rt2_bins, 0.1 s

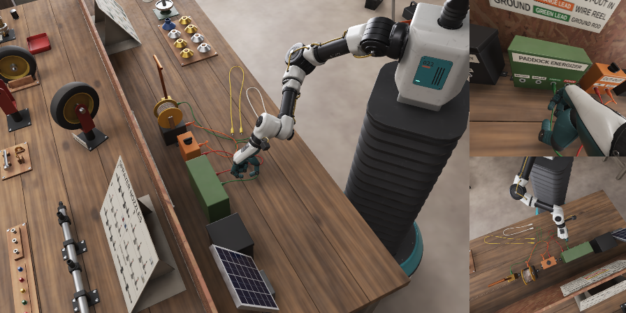R 372 -494 72, 27 26 -93, 48 -87 -11, 11, tips 17 29 107, 17 65 108, 7 44 74, -10 40 66, -21 40 59. Base. Camera 1186 -94 1313, -55 -30 -78, -42 91 -5

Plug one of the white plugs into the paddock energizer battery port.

0 128 128 128 128 128 129 226 128 128 128 128 128 128 128 128 128 128 128 128 128 128 128 128 128 128
